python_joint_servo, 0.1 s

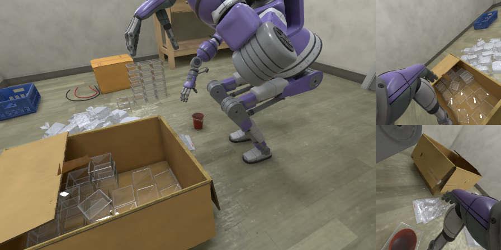R joints -9 53 7 117 75 -28 -53, 306 -296 280, 0 0 -100, 69 72 0, 96, tips 15 -25 115, 21 121 114, 4 123 114, -12 124 110. L joints 115 59 -29 130 72 -111 52, 530 240 726, 0 0 -100, -100 0 0, 96, tips 15 12 123, 21 -106 124, 4 -106 125, -12 -107 122. Torso joints 8. Camera 561 788 841, -16 -80 -58, -97 23 -5
right.servo_j([-0.160, 0.917, 0.130, 2.038, 1.304, -0.481, -0.925])
right.gripper.move(0.096)
right.move_thumb(0.015, -0.025, 0.115)
right.move_index(0.021, 0.121, 0.114)
right.move_middle(0.004, 0.123, 0.114)
right.move_ring(-0.012, 0.124, 0.110)
left.servo_j([2.007, 1.032, -0.502, 2.267, 1.263, -1.930, 0.912])
left.gripper.move(0.096)
left.move_thumb(0.015, 0.012, 0.123)
left.move_index(0.021, -0.106, 0.124)
left.move_middle(0.004, -0.106, 0.125)
left.move_ring(-0.012, -0.107, 0.122)
torso.move(0.008)

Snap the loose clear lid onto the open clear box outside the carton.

right.servo_j([-0.094, 0.869, 0.001, 1.870, 1.504, -0.435, -1.267])
right.move_thumb(0.015, -0.017, 0.119)
right.move_index(0.021, 0.115, 0.117)
right.move_middle(0.004, 0.120, 0.115)
left.servo_j([2.004, 1.033, -0.502, 2.269, 1.261, -1.928, 0.912])
torso.move(0.010)
